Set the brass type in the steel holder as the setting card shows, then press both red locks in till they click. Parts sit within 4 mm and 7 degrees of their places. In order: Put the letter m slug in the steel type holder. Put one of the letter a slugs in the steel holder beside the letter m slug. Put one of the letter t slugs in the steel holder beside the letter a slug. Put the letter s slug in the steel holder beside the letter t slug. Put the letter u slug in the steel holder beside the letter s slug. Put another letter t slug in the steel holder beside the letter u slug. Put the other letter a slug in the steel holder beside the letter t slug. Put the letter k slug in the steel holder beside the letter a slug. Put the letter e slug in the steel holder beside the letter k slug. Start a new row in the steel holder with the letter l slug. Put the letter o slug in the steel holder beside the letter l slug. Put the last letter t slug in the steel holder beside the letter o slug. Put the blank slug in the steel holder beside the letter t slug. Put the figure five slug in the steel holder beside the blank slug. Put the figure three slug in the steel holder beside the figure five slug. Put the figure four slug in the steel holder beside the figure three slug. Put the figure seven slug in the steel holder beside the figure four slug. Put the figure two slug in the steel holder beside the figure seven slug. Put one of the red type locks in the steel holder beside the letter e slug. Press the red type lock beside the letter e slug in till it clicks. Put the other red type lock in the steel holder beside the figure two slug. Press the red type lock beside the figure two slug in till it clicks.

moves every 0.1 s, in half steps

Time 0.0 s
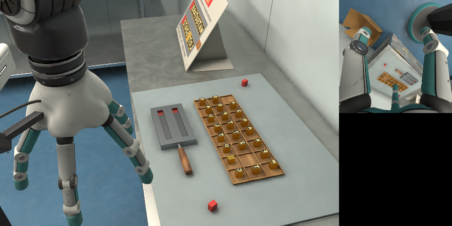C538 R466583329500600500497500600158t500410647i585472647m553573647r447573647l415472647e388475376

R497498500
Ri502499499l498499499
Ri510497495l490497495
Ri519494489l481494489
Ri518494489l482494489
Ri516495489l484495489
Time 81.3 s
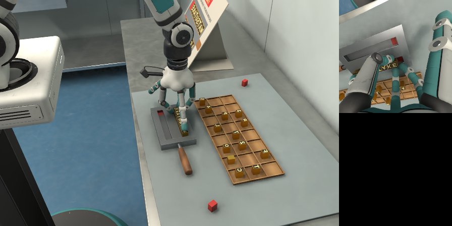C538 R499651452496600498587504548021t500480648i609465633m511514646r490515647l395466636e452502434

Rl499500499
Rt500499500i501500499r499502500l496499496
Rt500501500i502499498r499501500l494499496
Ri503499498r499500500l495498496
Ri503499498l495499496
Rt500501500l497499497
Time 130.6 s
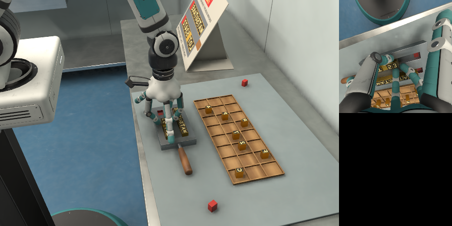C538 R489651439496600498587505549024t500479647i610464632m512516646r489517647l389464631e449497428

Rl498500498
Ri503499497r500499500
Rl497499497
R499496499
R499482499i504499496
R499466499l497499497
R506464500
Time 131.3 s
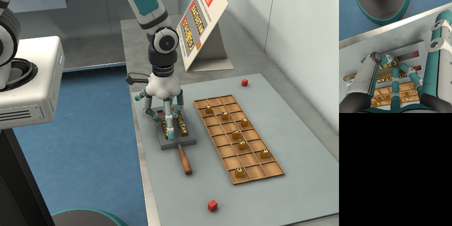C538 R489648439496600498587504549024t500480647i610464632m512516646r489516647l389464631e446495427

R517474505i503499498
R546486519500502500500
R573494532500504500500
R592498540500504500500
R602500544500504500500
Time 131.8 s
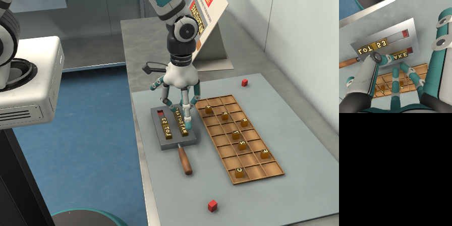C538 R505644445496600498588505547024t500480647i612464630m512516646r489516647l389464631e450499429

R598502543500506500500
R585506536501506499500
R557512522
R530518510
R511516503
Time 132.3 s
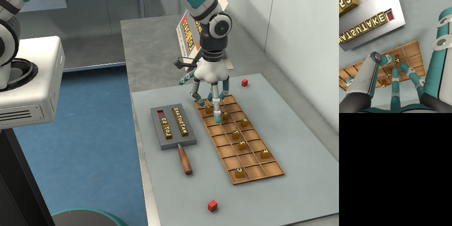C538 R525647454495600498590505544024t500480647i612464629m512516646r489516647l389464631e461510434

R503508500
hold
hold
hold
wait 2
R496506504
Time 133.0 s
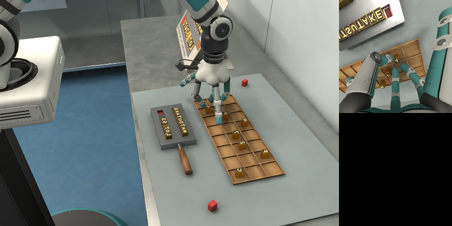C538 R525649454496600498590504544024t500480647i612464629m512516646r489516647l389464631e462511434

R496514510500498500500
R497520506
R497520500500498500500t500503500m499499501r501498500l498499498
R499514499t500506500m497497501r503495500
R499506499m497496500
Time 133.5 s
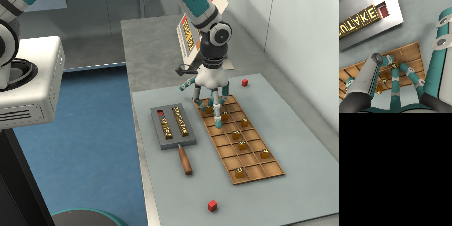C538 R525654456496600498589505545019t500483647i612464629m511514647r490514647l388464630e464514435

Rt500506499m496495499r503495499
Rt500503499m499498499r501498499
Ri498500502l501500501
Ri497501503
R499496499l502501501
R499480499i497501502l501501501
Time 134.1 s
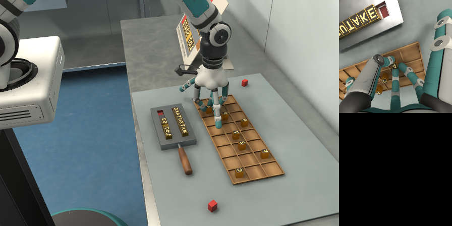C538 R525654456496600498589505545016t500485647i610464632m509512646r490514648l389464631e464514435

R497460497
R489442494i499500501r502497498l502501502
R476436490
R449456481500498500500
R423482470500496500500
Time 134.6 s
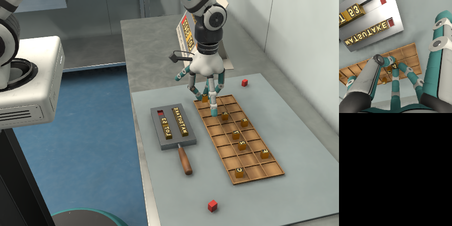C538 R519641454496600498589504546015t500485647i609464633m509512646r490514647l391465633e455504433

R402496463500496500500
R391498460500496500500
R396498463
R412502467500498500500
R442514477500498503500
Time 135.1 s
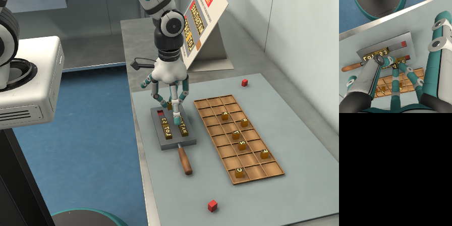C538 R492641445497600498587503548015t500485647i608465633m509512646r490514647l392465633e442493428

R469522486500498503500
R489518494
R497510497
R497504497
R497500497
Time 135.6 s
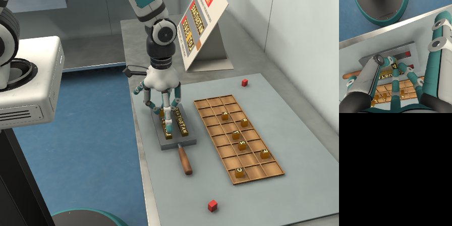C538 R488646443496600498587505549015t500485647i608465633m509512646r490514647l392465633e443494428

hold
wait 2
R500500497
R500502497500502500500
R500506497
R499508496
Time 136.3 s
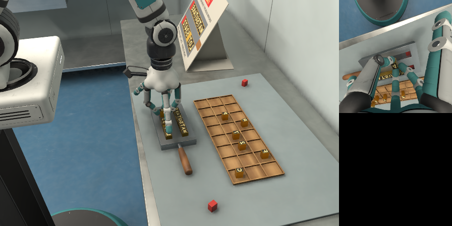C538 R488646443496600498587505548015t500485647i608465633m509512646r490514647l392465633e444495429

R500510494
R498512493
R500514494
R499514496
R500510497
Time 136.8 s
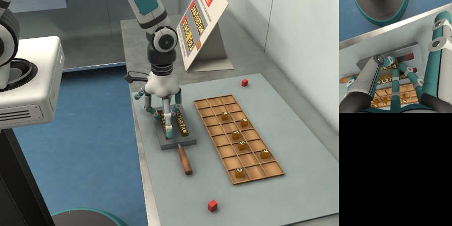C538 R488650442496600498587505548015t500485647i608465633m509512646r490514647l392465633e447497429

R500508497
hold
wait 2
Rt500501499r500499500
Rt500501500r500500501
Rt500499500m500501500r500501500
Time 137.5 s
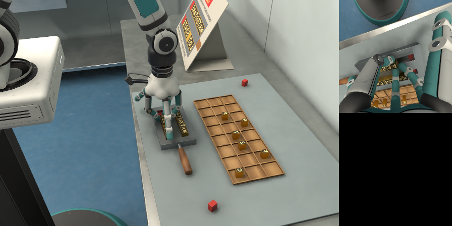C538 R488652442496600498587505548016t500484648i608465633m509512646r491514647l392465633e448497430

R497498497m501501500r499501500
Rt500499500m501502500r499502500
Rt500499500m501502500r498502500
Rt500496500m502503500r497504500
hold
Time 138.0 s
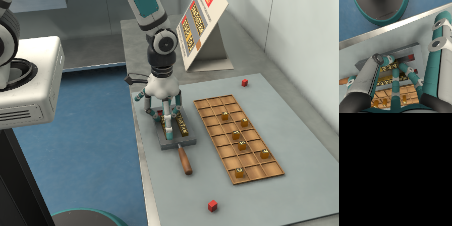C538 R488651442496600498587505548021t500482648i608465633m511514646r489516647l392465633e448497429

Rt500497499i502499498r499501500l498499498
Rt500499499i503499497r500499500l497499497
Ri503499497m500501500l497499497
R500498497
hold
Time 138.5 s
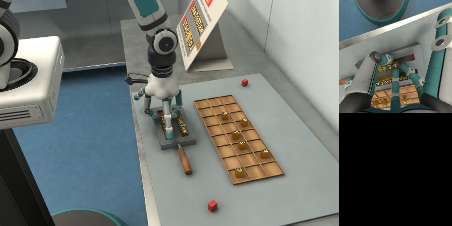C538 R488651442496600498587505548025t500479647i611464630m512516646r488517647l389464630e448497429

R499494499t500501500i501500499l499499499
R499480499i501500499
R500466497l499500499
R507466493
R520476488
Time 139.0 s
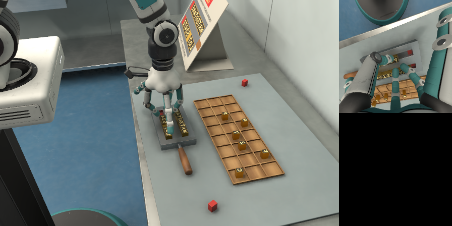C538 R490645441496600498587505548024t500480647i612463629m512516646r488517647l388464629e444494428

R549488481500502500500
R577496472500506500500
R597498463500506500500
R608498458500506500500
R611498458500506497500
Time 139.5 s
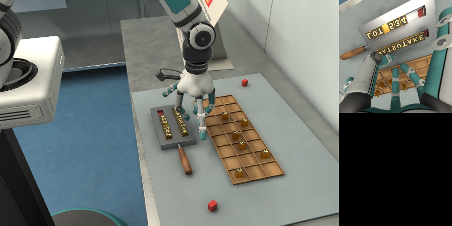C538 R515644433495600498590505544024t500480647i612463629m512516646r488517647l388464629e454500424

R611498458500506497500
R608500460499506499500
R600502463500506500500
R575510472500504500500
R546516481500504497500
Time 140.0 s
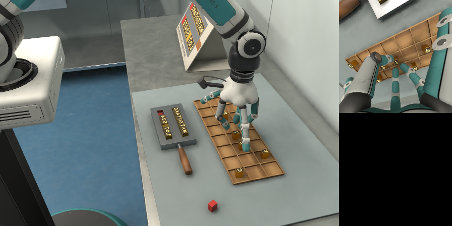C538 R540646423495600499592505539024t500480647i612463629m512516646r488517647l388464629e467514419

R521516490
R506512497
hold
hold
hold
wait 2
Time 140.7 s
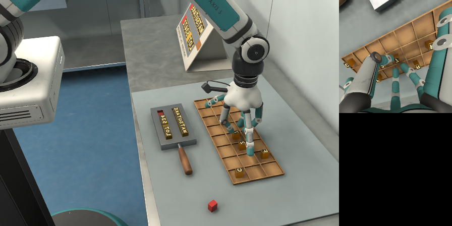C538 R542649423496600498592504539024t500480647i612463629m512516646r488517647l388464629e470517418

R496508504500502500500
R496516510
R497520509500502500500
R497518503t500502500m499499500r501498500
R497512500t500505500m497496500r503495500
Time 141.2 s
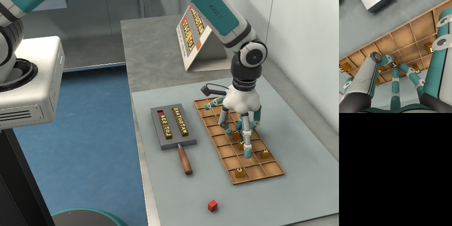C538 R542653424496600498593504537024t500480647i612463629m512516646r488517647l388464629e471519419

R499506499t500505500
Rt500505500m497496500r503495500
Rt500500499m497496500r501499499
Rt500503498m500499499r502497498
Ri498501502l502500502
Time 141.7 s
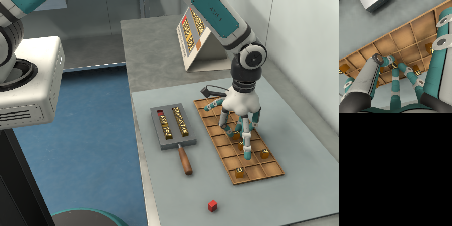C538 R542654424496600498593504537015t500483647i612463629m508511647r491514647l388464629e472520419

R499496499t500503499i497501503
R499478499l503501502
R496458499i498501502r501497499l503501503
R487444502
R476438507500498500500
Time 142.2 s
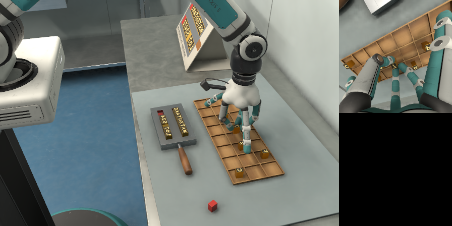C538 R541646425496600498593504537015t500484647i609465632m509512646r490514648l391464632e468515419

R451456519500496500500
R423482528500494500500
R403496537500494500500
R390498541500492500500
R385498544500492503500
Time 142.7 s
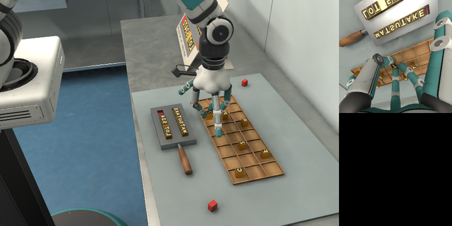C538 R519641434497600498590504542015t500484647i609465632m509512646r490514648l392465633e455501423

R386498543500492503500
R390498541501494501500
R396500538501494501500
R417504531501494501500
R442510519501496501500
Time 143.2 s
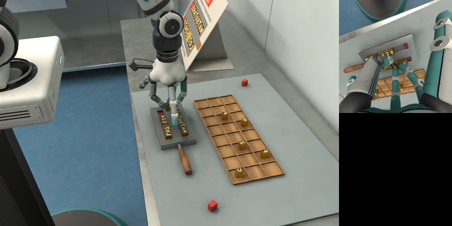C538 R491641445497600498588504548015t500484647i609465632m509512646r490514648l392465633e442493428

R469518509
R489522503
hold
R500502497
hold
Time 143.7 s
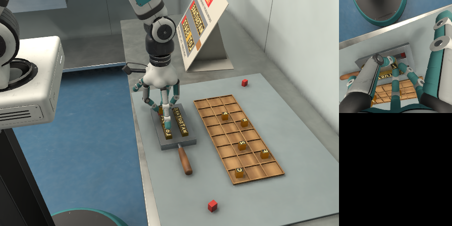C538 R487645447496600498587505549015t500484647i609465632m509512646r490514648l392465633e443494430

R497498497
hold
hold
R501500499
R501502499
R500506497
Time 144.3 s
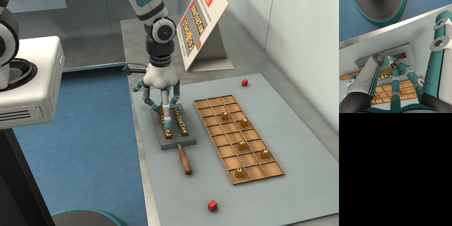C538 R488646447496600498587505549015t500484647i609465632m509512646r490514648l392465633e443494430

R500508497
R500510494
R498512493
R500514494
R499514496
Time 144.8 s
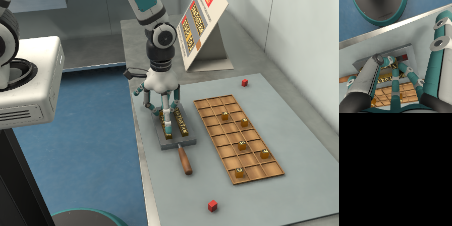C538 R488649446496600498587505549015t500484647i609465632m509512646r490514648l392465633e446496431

R500512497
R500508497
hold
R497500497
hold
